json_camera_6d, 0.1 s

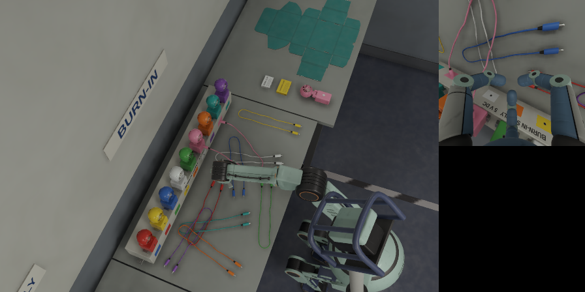R 31 123 1953, 10 10 99, -62 78 -2, 23, tips 0 -20 133, 17 10 133, -17 10 132. Base. Camera 1868, -4 -47 -88
{"arm": {"position": [0.031, 0.123, 1.953], "rotation": [0.778, 0.614, -0.136, -0.621, 0.784, -0.017], "gripper": 0.023, "thumb": [0.000, -0.020, 0.133], "index": [0.017, 0.010, 0.133], "middle": [-0.017, 0.010, 0.132]}, "base": [0.000, 0.000, 0.000]}

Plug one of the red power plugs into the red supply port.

{"arm": {"position": [0.025, 0.142, 1.952], "rotation": [0.857, 0.499, -0.129, -0.497, 0.866, 0.049], "gripper": 0.024, "thumb": [0.000, -0.020, 0.133], "index": [0.017, 0.010, 0.133], "middle": [-0.017, 0.010, 0.132]}, "base": [0.000, 0.000, 0.000]}
